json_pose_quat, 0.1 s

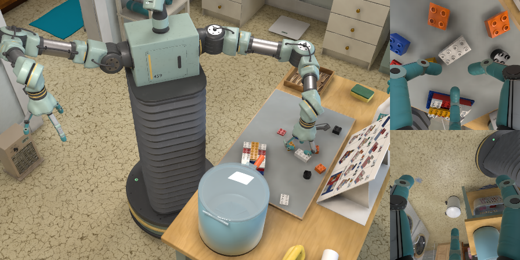R 321 -477 340, 0 0 -100, 0 100 0, 142, tips 0 -82 147, 71 41 147, -71 41 147. L 471 457 76, -2 -1 -100, 93 37 -2, 48, tips 0 32 133, 28 -16 132, -27 -16 133. Base. Camera 1474 -262 1426, -66 18 -73, 28 96 -1
{"right": {"position": [0.321, -0.477, 0.340], "rotation": [0.001, -0.001, -1.000, -0.002], "gripper": 0.142, "thumb": [0.000, -0.082, 0.147], "index": [0.071, 0.041, 0.147], "middle": [-0.071, 0.041, 0.147]}, "left": {"position": [0.471, 0.457, 0.076], "rotation": [0.005, -0.561, -0.828, 0.011], "gripper": 0.048, "thumb": [0.000, 0.032, 0.133], "index": [0.028, -0.016, 0.132], "middle": [-0.027, -0.016, 0.133]}, "base": [0.000, 0.000, 0.000]}

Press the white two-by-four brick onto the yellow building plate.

{"right": {"position": [0.321, -0.477, 0.339]}, "left": {"position": [0.487, 0.487, 0.061], "rotation": [0.001, -0.517, -0.856, -0.001], "middle": [-0.028, -0.016, 0.132]}}
